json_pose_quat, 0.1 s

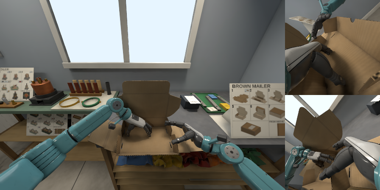R 529 -132 891, -1 100 -4, 100 1 -7, 96, tips 15 -12 123, 21 106 124, 4 106 125. L 572 19 815, 1 -3 -100, -2 100 -3, 96, tips 15 13 122, 21 -106 124, 4 -106 125. Base. Head 0 29. Camera 214 0 1259, 88 0 -48, 0 -100 0
{"right": {"position": [0.529, -0.132, 0.891], "rotation": [0.510, -0.524, -0.494, -0.470], "gripper": 0.096, "thumb": [0.015, -0.012, 0.123], "index": [0.021, 0.106, 0.124], "middle": [0.004, 0.106, 0.125]}, "left": {"position": [0.572, 0.019, 0.815], "rotation": [0.007, -0.009, 1.000, -0.016], "gripper": 0.096, "thumb": [0.015, 0.013, 0.122], "index": [0.021, -0.106, 0.124], "middle": [0.004, -0.106, 0.125]}, "base": [0.000, 0.000, 0.000], "head": [-0.001, 0.501]}

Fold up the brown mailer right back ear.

{"right": {"position": [0.531, -0.133, 0.889], "rotation": [0.514, -0.525, -0.492, -0.468], "thumb": [0.015, -0.012, 0.124], "index": [0.021, 0.106, 0.125], "middle": [0.003, 0.106, 0.125]}, "left": {"position": [0.572, 0.021, 0.800], "rotation": [0.000, -0.014, 1.000, -0.007], "gripper": 0.089, "thumb": [0.016, 0.007, 0.122], "middle": [0.002, -0.103, 0.126]}}
